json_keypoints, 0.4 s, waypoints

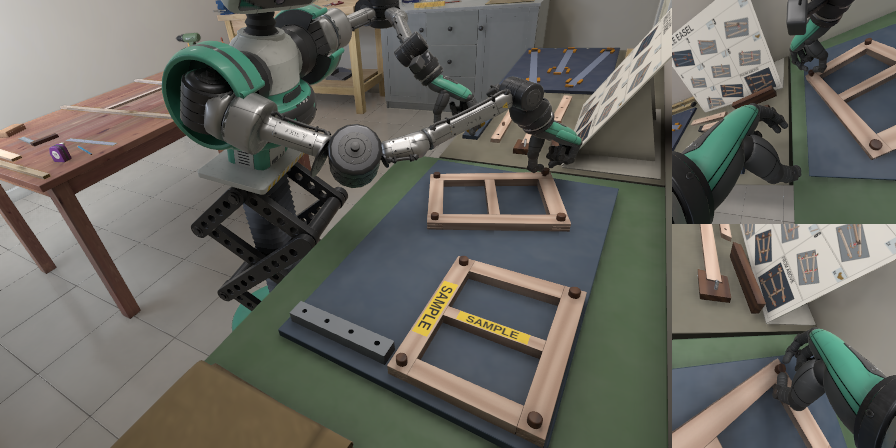R 669 69 45, 0 -1 -100, 77 63 -1, 8, tips 17 30 107, 19 61 109, 6 45 63, -11 43 56, -22 42 51. L 460 164 92, 4 -18 -98, -98 -18 -1, 64, tips 15 -7 124, 24 -86 125, 7 -86 125, -10 -41 66, -21 -39 60. Base. Camera 603 -828 519, -38 73 -56, 92 37 -13
{"right": {"points": [669.4, 70.5, 165.4, 658.0, 60.4, 45.5, 679.7, 78.2, 45.3], "thumb": [16.7, 29.8, 106.6], "index": [18.6, 61.1, 108.6], "middle": [6.2, 44.7, 62.9], "ring": [-10.6, 43.0, 56.1], "little": [-22.3, 41.8, 51.4]}, "left": {"points": [455.4, 185.7, 210.5, 419.0, 156.9, 92.1, 501.8, 171.7, 92.9], "thumb": [14.9, -6.9, 124.4], "index": [23.6, -86.0, 125.1], "middle": [6.5, -86.1, 125.1], "ring": [-9.6, -40.6, 66.4], "little": [-21.4, -38.9, 59.7]}, "base": [0.0, 0.0, 0.000]}

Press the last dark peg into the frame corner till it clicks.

{"right": {"points": [654.4, 56.0, 166.6, 640.9, 44.2, 46.8, 666.8, 65.4, 46.4], "thumb": [16.7, 26.8, 106.6], "index": [16.8, 67.4, 107.6], "middle": [6.2, 43.4, 72.5], "ring": [-9.5, 40.5, 62.6], "little": [-21.1, 39.4, 56.7]}, "left": {"points": [454.4, 184.9, 210.9, 418.7, 155.7, 92.5, 500.9, 171.2, 93.4], "thumb": [15.5, -6.2, 124.4], "index": [23.6, -85.9, 125.1], "middle": [6.6, -85.7, 125.2], "ring": [-9.7, -40.6, 66.6], "little": [-21.0, -39.0, 59.0]}}
